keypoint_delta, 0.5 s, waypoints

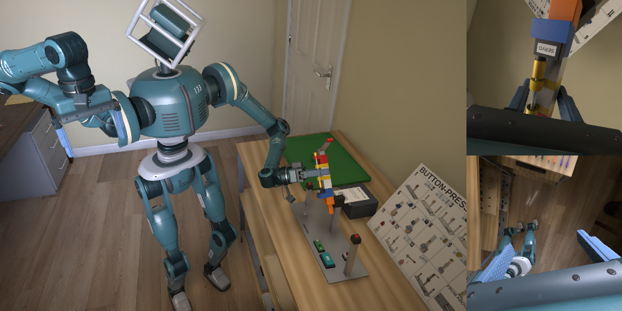R -332 369 627, 0 100 0, -78 0 -63, 110. L 295 662 872, 94 -27 -21, 32 51 80, 45. Base. Camera 916, -2 56 83, 100 4 0

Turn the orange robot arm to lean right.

R500500500 L506466473499518485504560476 B500500500
